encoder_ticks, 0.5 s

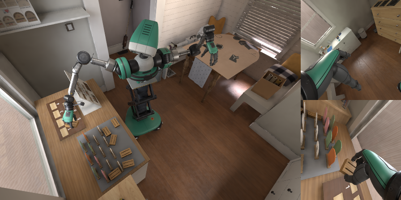R joints 40 127 -85 95 -30 16 144, 215 -715 185, 2 -2 -100, 87 -50 3, 29, tips 15 17 124, 15 77 125, 6 45 63, -10 42 56, -22 41 51. L joints 124 76 -60 99 93 -115 23, 342 392 592, 0 0 -100, -100 0 0, 96, tips 15 12 123, 21 -106 124, 4 -106 125, -13 -107 122, -28 -104 102. Torso joints 340. Base. Camera 966 -472 1268, -52 32 -79, 45 89 6
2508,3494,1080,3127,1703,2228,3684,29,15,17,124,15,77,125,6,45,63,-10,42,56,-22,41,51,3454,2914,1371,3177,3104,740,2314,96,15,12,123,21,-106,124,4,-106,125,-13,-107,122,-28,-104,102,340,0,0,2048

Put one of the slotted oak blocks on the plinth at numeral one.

2322,3414,1093,3049,1804,2068,3840,13,16,29,122,16,65,123,6,45,63,-11,43,56,-22,41,51,3454,2913,1371,3177,3104,740,2314,96,15,12,123,21,-106,124,4,-106,125,-13,-107,122,-28,-104,102,340,0,0,2048
